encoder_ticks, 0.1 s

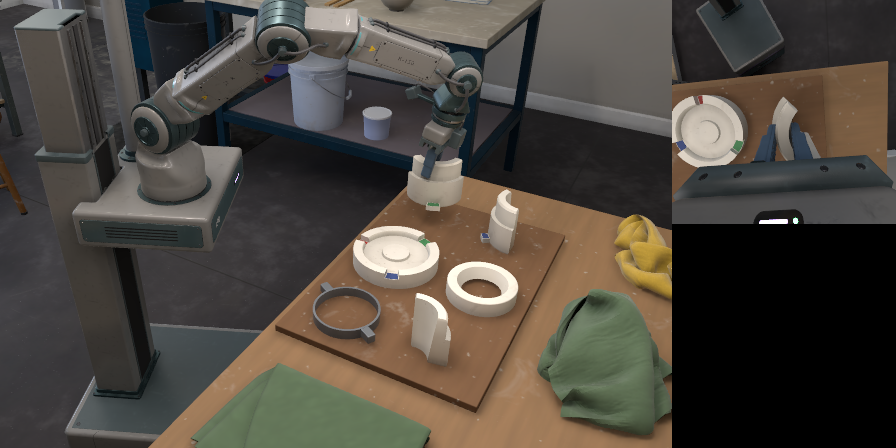R joints 25 47 39 74 -21 78 39, 630 -9 943, -19 9 -98, 44 90 0, 20. Torso joints 472. Base. Camera 533 -1280 1615, -7 84 -54, 100 9 1
2327,2583,2487,2895,1807,2931,2493,20,472,0,0,2048

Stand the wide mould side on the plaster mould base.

2335,2587,2496,2888,1785,2948,2412,0,472,0,0,2048
